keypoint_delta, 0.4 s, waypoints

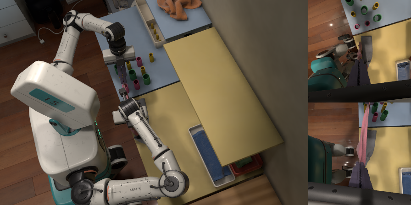R -208 1287 588, -12 97 22, 98 8 20, 3. L -244 1250 781, -3 97 -25, 98 8 20, 2. Base. Camera 1515, -8 88 47, 100 9 0

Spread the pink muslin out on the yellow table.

R498500499495499500504500502 L498500499503501502494499500 B500500500
